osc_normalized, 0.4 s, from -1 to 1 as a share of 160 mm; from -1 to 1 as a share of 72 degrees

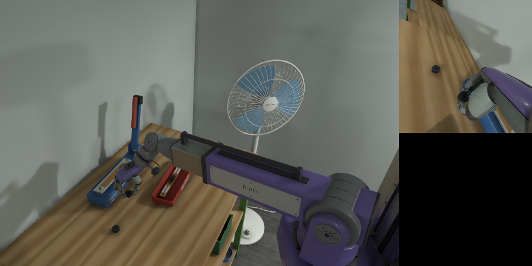R 659 -266 70, 0 -1 -100, 95 31 0, 18, tips 15 31 121, 24 63 123, 7 64 122, -8 30 71, -16 30 62. Base. Camera 385 493 860, 3 -83 -56, -100 -6 4

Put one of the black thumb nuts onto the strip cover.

[0.152, -0.496, 0.160, 0.000, 0.000, 0.000, 0.94, 0.001, 0.020, -0.012, -0.003, -0.006, -0.002, -0.005, -0.005, 0.004, 0.002, -0.008, -0.026, -0.004, 0.007, -0.010, 0.000, 0.000, 0.000]
